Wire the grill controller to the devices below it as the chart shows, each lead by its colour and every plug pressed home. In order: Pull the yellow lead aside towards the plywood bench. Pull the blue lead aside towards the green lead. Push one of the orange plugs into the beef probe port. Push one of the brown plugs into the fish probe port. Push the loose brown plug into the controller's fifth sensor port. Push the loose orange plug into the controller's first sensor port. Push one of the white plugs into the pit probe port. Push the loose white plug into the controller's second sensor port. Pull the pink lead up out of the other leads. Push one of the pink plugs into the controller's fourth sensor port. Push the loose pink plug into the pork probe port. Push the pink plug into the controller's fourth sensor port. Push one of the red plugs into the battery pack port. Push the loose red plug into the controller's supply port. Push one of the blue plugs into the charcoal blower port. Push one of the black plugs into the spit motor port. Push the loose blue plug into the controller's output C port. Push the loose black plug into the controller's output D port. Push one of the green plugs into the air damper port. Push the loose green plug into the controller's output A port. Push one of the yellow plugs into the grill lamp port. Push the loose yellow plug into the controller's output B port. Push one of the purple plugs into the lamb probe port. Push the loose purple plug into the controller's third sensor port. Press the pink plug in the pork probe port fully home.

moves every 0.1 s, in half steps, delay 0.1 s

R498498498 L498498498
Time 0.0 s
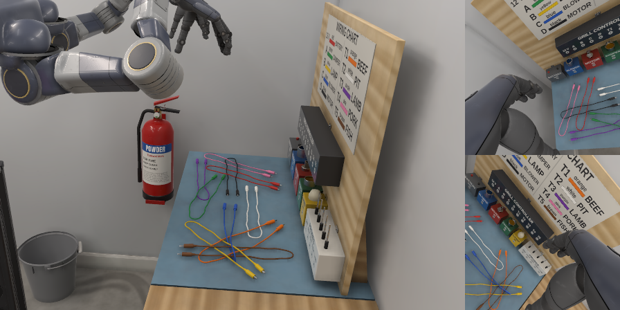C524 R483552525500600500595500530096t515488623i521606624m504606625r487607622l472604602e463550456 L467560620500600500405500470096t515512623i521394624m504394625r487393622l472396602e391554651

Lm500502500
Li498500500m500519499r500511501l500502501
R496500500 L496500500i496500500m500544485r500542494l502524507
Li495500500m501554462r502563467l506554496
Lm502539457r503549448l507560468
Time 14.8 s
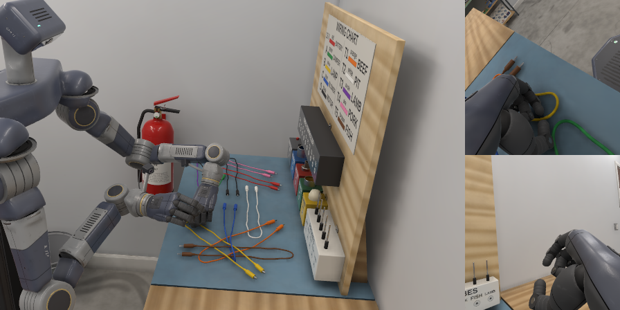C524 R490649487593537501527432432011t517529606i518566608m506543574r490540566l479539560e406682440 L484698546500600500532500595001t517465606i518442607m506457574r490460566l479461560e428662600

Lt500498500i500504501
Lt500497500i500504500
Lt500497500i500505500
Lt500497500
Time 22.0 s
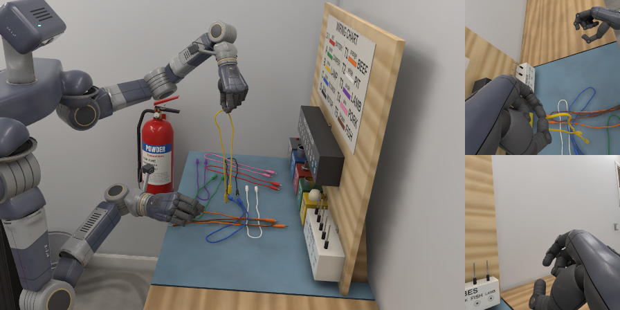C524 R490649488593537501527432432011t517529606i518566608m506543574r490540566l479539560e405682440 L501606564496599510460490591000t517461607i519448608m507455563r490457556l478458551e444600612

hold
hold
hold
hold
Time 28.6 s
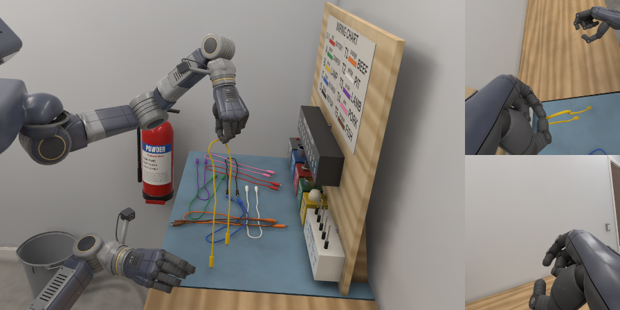C524 R488649430593537501527431433011t517529606i518566608m506543574r490540566l479539560e404682381 L499606506496599509459490591000t517461607i519448608m507455563r490457556l478458551e444604551

hold
hold
hold
hold
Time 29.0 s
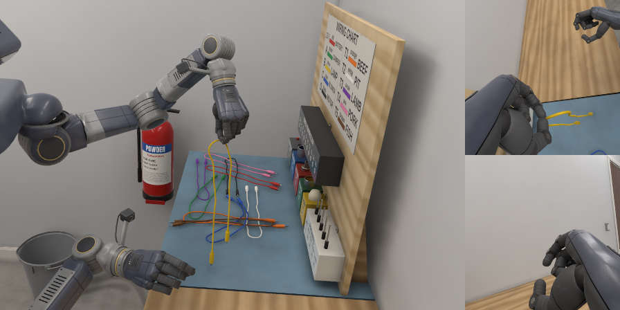C524 R488649429593537501527432432011t517529606i518566608m506543574r490540566l479539560e404682381 L499606505496599510459490591000t517461607i519448608m507455563r490457556l478458551e444604551

hold
hold
hold
hold
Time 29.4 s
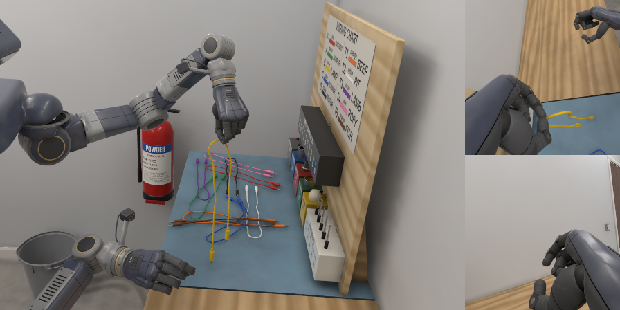C524 R488649429593537501527432432011t517529606i518566608m506543574r490540566l479539560e404682381 L499606505496599510459490591000t517461607i519448608m507455563r490457556l478458551e444604551

R497480484500502498500 L478506496500498500500e484506517
R499458464501504494500 L457514492500496500500e467506535
R499440448501506490500 L439522490500492498500e447500551
R498426438499506490500 L427532487498490500500e435500556
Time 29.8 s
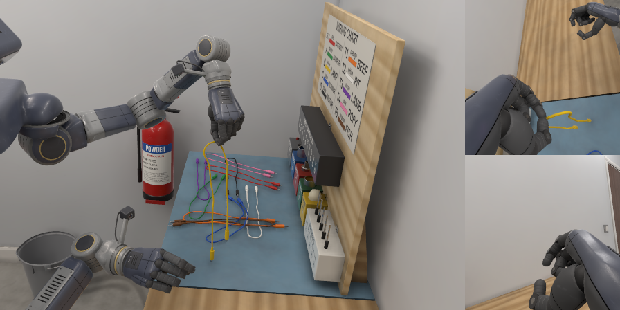C524 R488645425594535499525431432011t517529606i518566608m506543574r490540566l479539560e404681380 L495608505496599510458490590000t517461607i519448608m507455563r490457556l478458551e441605554

R499416428499508488500 L425548487498488500500e433518552
R501412424501508486500 L431560488498486500500e444542541
R501410422501508486500 L453562492498486500500e459546528
R501410422499508486500 L475560492498486500500e470546517
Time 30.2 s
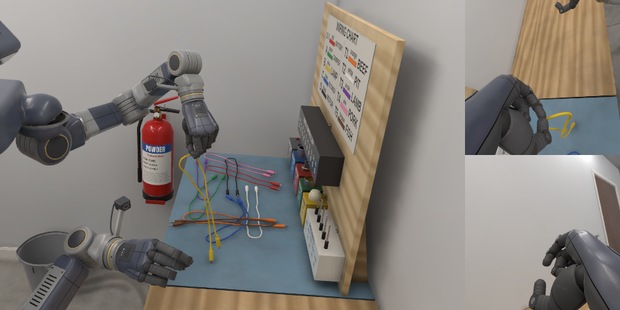C524 R489627410596527494515430431011t517529606i518566608m506543574r490540566l479539560e407679375 L480618502496600509450491586000t517461607i519448608m507455563r490457556l478458551e427609566

R501414426499508488500 L490556481498486500500e485534507
R500420432501508488500 L499552464498486500500e505530494
R499436446501506490500 L503556446498482500500e522538484
R498454460499506492500 L504562432498480498500e526534482
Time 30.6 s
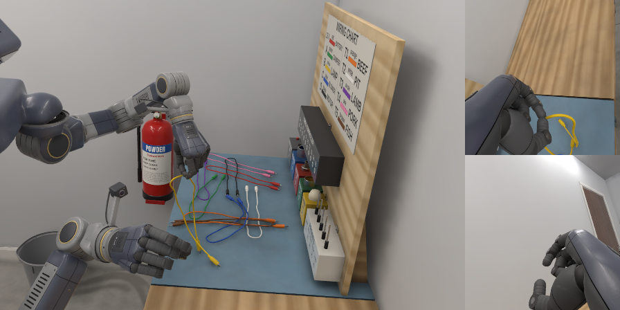C524 R490608394598518489505429430011t517529606i518566608m506543574r490540566l479539560e413674368 L477631498495600507441492580000t517461607i519448608m507455563r490457556l478458551e423617567

R498474476 L507564426498480498500e532524477
L507562422498482498500e539518471
L505560420498482496500e541514470
L505558420498482496500
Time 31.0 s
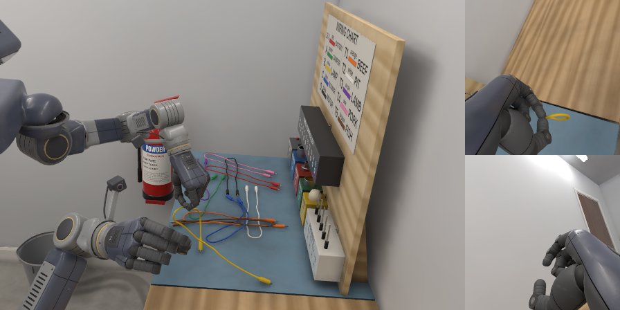C524 R490601388598515486501428430011t517529606i518566608m506543574r490540566l479539560e417671365 L479645482495600505430493571000t517461607i519448608m507455563r490457556l478458551e431623562

L506558418498482498500
L508558416498482498500
L508556416498484496500
L508556416498484496500e548520434
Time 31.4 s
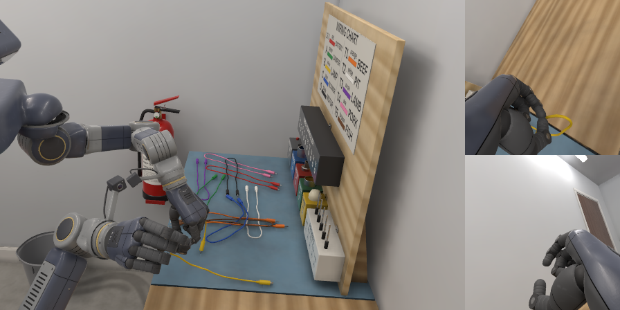C524 R490601388598515486501428430011t517529606i518566608m506543574r490540566l479539560e417671365 L480658464496600503421495560000t517461607i519448608m507455563r490457556l478458551e442626552

L508556418498482498500e545522430
L508558418498482498500e541524423
L507560420498482496500e536524419
L507560420498480496500
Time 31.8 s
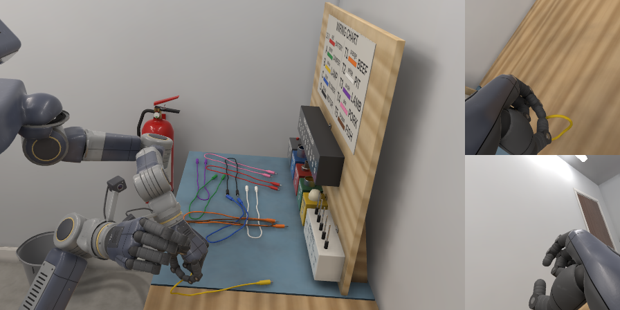C524 R490601388598515486501428430011t517529606i518566608m506543574r490540566l479539560e417671365 L482671446497600502413497550000t517461607i519448608m507455563r490457556l478458551e452631536

L505560422498480496500
L505562426498480496500
L506562436500486498500
L505558448500492498500e501520442
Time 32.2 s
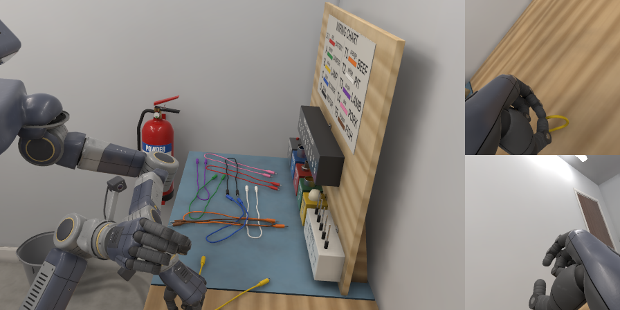C524 R490601388598515486501428430011t517529606i518566608m506543574r490540566l479539560e417671365 L484685428499600500407499537000t517461607i519448608m507455563r490457556l478458551e456638517

L503546464
L502534478t503482488
L499518490t502490493i502508494m500500502r500501502l500501501
Lt501504498i499492499m500501507r500502507l501501503
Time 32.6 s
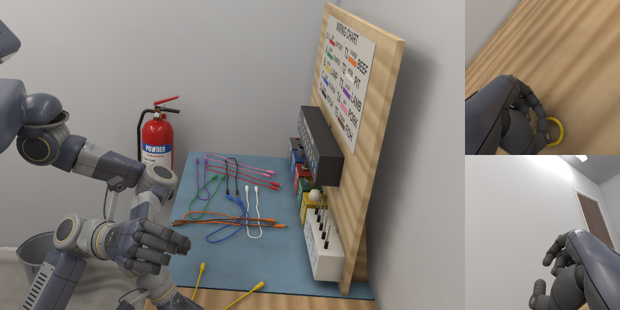C524 R490601388598515486501428430011t517529606i518566608m506543574r490540566l479539560e417671365 L485696419500600501406499534000t517461607i519448608m507455563r490457556l478458551e456642507

Lt500514499i498481500m500500507r500502506l501503506
Lt500515499i497480500m500501508l501502507
Li498487501r500500502
Lt500506500i500496500m500501504r500500502
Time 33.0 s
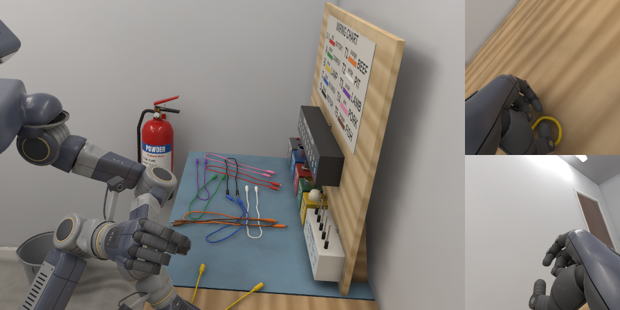C524 R490601388598515486501428430011t517529606i518566608m506543574r490540566l479539560e417671365 L485696419500600501406500534013t517472606i517432607m507456570r490460562l479461557e456642507

Lr500500502l500500501
L498496502r500500502
L498484502r500500502
L500466504
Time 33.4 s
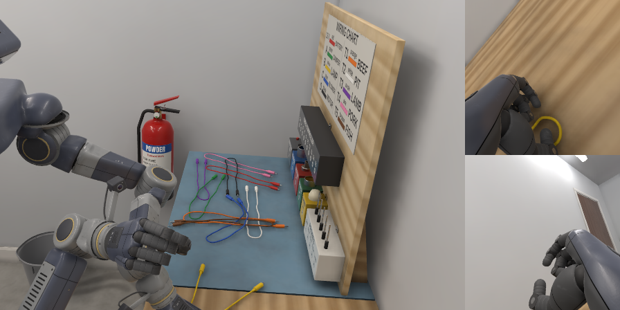C524 R490601388598515486501428430011t517529606i518566608m506543574r490540566l479539560e417671365 L485696419500600500406500534020t517477606i517428608m507457574r490460564l479461559e456642507

L499448508e511472507
L497434514
L496422524
L495418534
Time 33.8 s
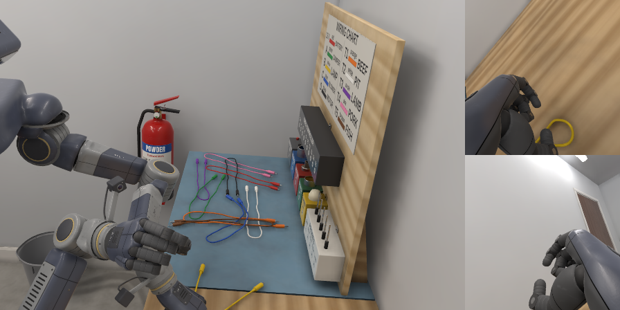C524 R490601388598515486501428430011t517529606i518566608m506543574r490540566l479539560e417671365 L485686420500600500406500534020t517478606i517428608m507457574r490460566l479461559e458637508

L494426540e505468531
L494442538e503472530
L496466524e502482520
Le501492506
